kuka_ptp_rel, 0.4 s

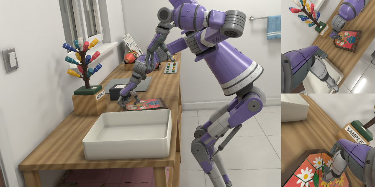R joints 104 -18 -91 70 42 -75 67, 463 267 26, -9 -4 -100, 90 42 -10, 31, tips 16 15 107, 16 79 108, 6 44 74, -10 40 66. L joints 101 133 -43 134 116 -80 -4, 231 412 285, -27 18 -94, -94 16 30, 96, tips 15 12 123, 21 -106 124, 4 -106 125, -12 -107 122. Torso joints 319. Base. Camera -87 1833 560, 28 -92 -27, -96 -26 -11

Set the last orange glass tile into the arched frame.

R: PTP_REL {A1 4.87, A2 4.55, A3 4.20, A4 8.06, A5 3.90, A6 -5.44, A7 -0.41}
R: GRIP(30.6)
L: PTP_REL {A1 -0.02, A2 0.00, A3 0.09, A4 0.01, A5 0.04, A6 -0.03, A7 0.04}
